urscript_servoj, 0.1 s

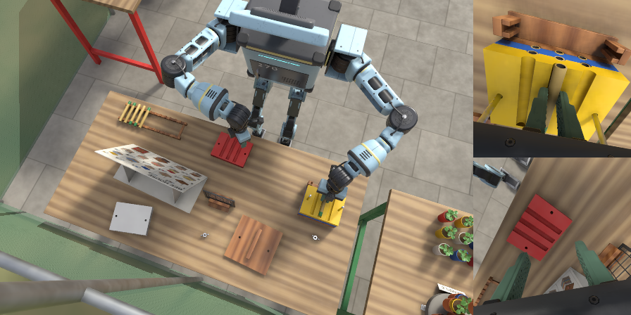R joints 120 24 -97 102 -79 86 -58, 445 -66 235, 0 0 -100, 71 70 0, 62. L joints 109 56 -108 92 -96 64 -144, 547 359 98, 20 -2 -98, 4 100 -1, 14. Torso joints 473. Base. Camera 955 138 1540, -31 -14 -94, -32 95 -3
servoj([2.0961, 0.4138, -1.6871, 1.7777, -1.3786, 1.5053, -1.0061]) # right
rq_move(112) # right
servoj([1.9010, 0.9736, -1.8779, 1.6016, -1.6820, 1.1100, -2.5136]) # left
rq_move(223) # left
set_torso([0.473])
set_base([0.000, 0.000, 0.0000])

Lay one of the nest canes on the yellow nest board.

rq_move(205) # right
rq_move(200) # left
set_base([0.000, 0.000, -0.0003])
